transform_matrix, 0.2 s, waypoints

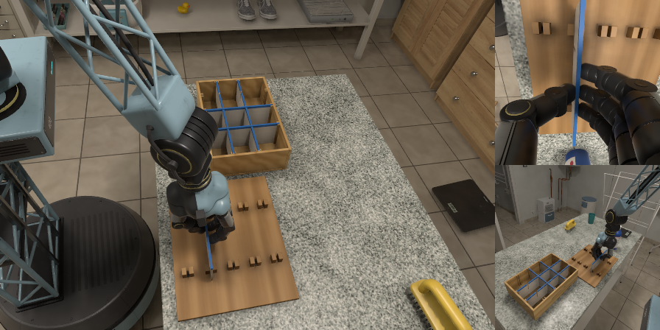R 460 -350 942, 10 -1 -100, 99 -11 10, 0, tips 0 -12 175, 30 9 177, 0 9 178, -30 9 178. Camera 385 -697 1610, 25 57 -79, 95 -30 8
matrix: 0.114 0.989 0.098 0.460 0.993 -0.113 -0.010 -0.350 0.001 0.099 -0.995 0.942; gripper: 0.000; thumb: 0.000 -0.012 0.175; index: 0.030 0.009 0.177; middle: 0.000 0.009 0.178; ring: -0.030 0.009 0.178

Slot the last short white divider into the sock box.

matrix: 0.115 0.989 0.098 0.460 0.993 -0.114 -0.010 -0.350 0.001 0.098 -0.995 0.955; thumb: 0.000 0.008 0.164; index: 0.030 0.000 0.173; middle: 0.000 -0.002 0.173; ring: -0.030 -0.002 0.173
